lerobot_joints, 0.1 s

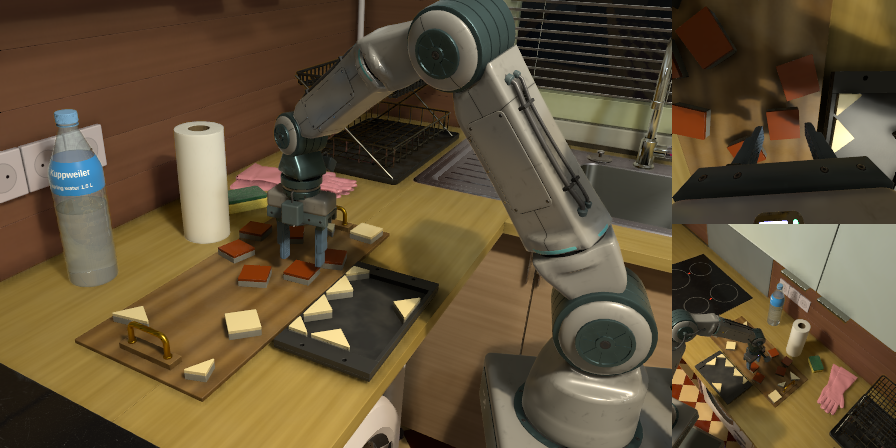R joints 10 28 -28 103 16 53 62, 484 -258 52, 0 0 -100, -96 29 0, 58. Torso joints 488. Base. Camera 320 667 559, 10 -90 -43, -99 -12 2
{"j1.pos": 10.0, "j2.pos": 28.3, "j3.pos": -27.9, "j4.pos": 102.7, "j5.pos": 16.1, "j6.pos": 53.2, "j7.pos": 62.2, "grip.pos": 53, "t1.pos": 487.8, "forward.pos": 0.0, "left.pos": 0.0, "turn_left.pos": 0.0}

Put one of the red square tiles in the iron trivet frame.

{"j1.pos": 10.3, "j2.pos": 29.3, "j3.pos": -27.4, "j4.pos": 103.4, "j5.pos": 16.7, "j6.pos": 51.6, "j7.pos": 61.7, "grip.pos": 53, "t1.pos": 487.8, "forward.pos": 0.2, "left.pos": 0.0, "turn_left.pos": 0.0}
